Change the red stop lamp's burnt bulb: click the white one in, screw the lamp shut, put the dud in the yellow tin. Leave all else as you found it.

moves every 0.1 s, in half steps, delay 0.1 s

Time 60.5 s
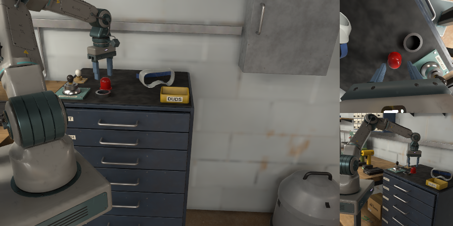C525 R436589531500600500442500419055e392510459

R413462448500500500495
R404472444
R407486446500500500495
R418506452
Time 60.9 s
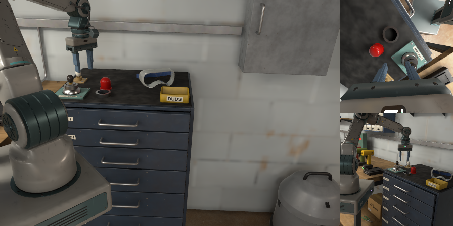C525 R418581521500600501442501419045e384502444

R441526465
R471542482
R494546495
R503538503
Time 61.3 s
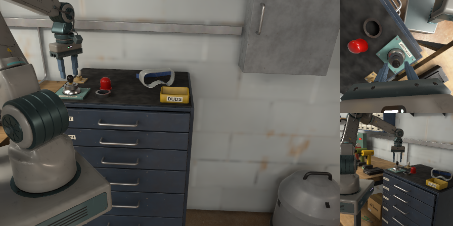C525 R408587515500600501442501419045e378500436

R502524501500500500497
R500510500500500500500
hold
hold
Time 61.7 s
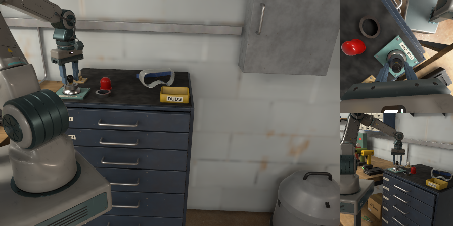C525 R408591515500600500442500419042e377502438

R500498500500500500474
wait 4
R500500500500500500490
hold
hold
R500488500
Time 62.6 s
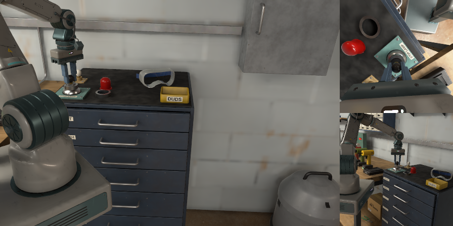C525 R408591515500600500442500419023e377502438

R500474500
R502456501
R503448505
R514474537
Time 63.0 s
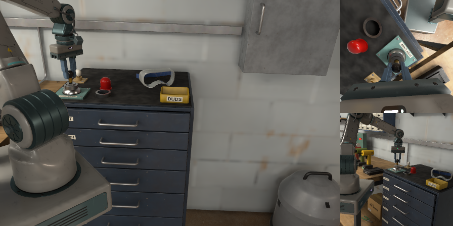C525 R408585515500600501442501419023e378501436

R524494573
R533514593
R533526590
R525544568
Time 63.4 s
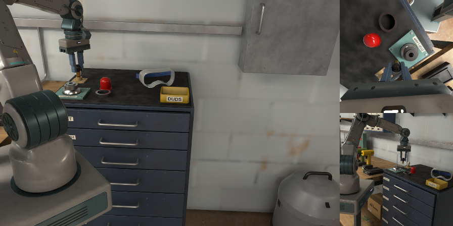C525 R413585530500600500442500419023e381506447

R516558544
R507556521
R503544505
R500530497500500500500
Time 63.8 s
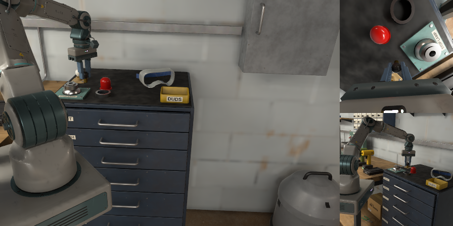C525 R416596538500600500442500419023e383515459

R500520497
R500510500
hold
hold
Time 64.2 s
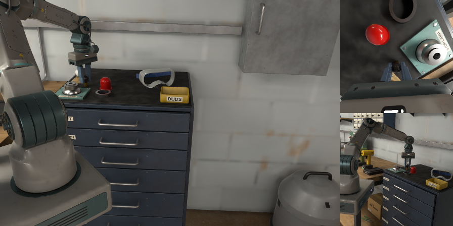C525 R416599538500600500442500419023e383516460

R500502500500500500519
hold
hold
hold
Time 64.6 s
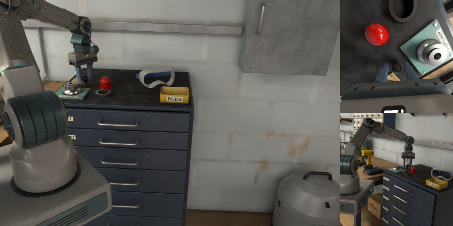C525 R416600538500600500442500419042e382516460

R500484500
R500460500
R494436508
R484420523500500500503
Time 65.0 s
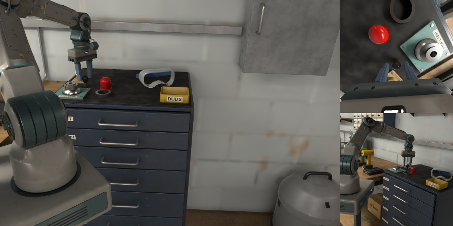C525 R416594538500600500442500419042e383515459

R469430545500500500505
R456460562
R453488562
R461498551
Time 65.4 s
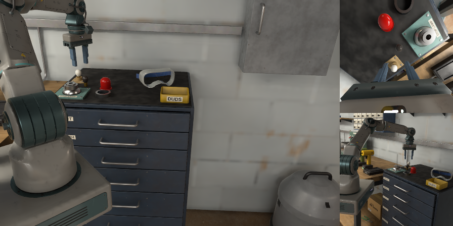C525 R409582548500600500442500419047e385516461

R478498531
R492502514
R497504503
hold
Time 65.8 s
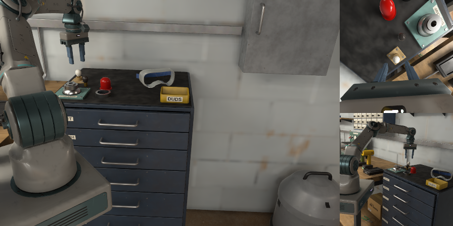C525 R404583553500600500442500419047e387522467

hold
hold
hold
R499524502
R499548502500500500495
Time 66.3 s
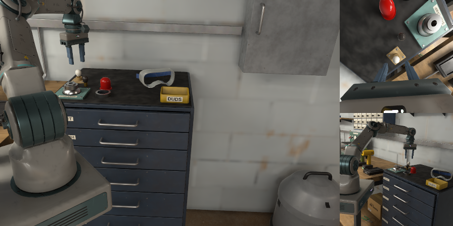C525 R404583553500600500442500419047e386522467

R499560502
R500556500
R500542500
R500530500
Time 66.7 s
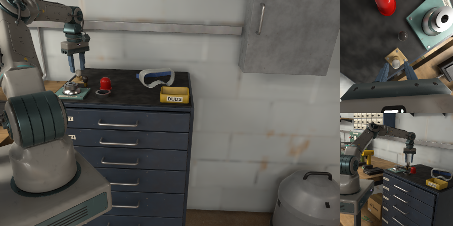C525 R404593554500600500442500419042e384525468

R500516500
hold
hold
R500498500500500500476
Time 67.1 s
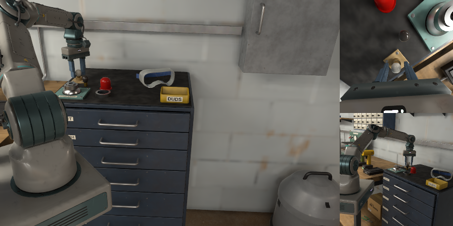C525 R404598554500600500442500419042e384527469

hold
hold
hold
R500500500500500500493
R500500500500500500504
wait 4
R501486498
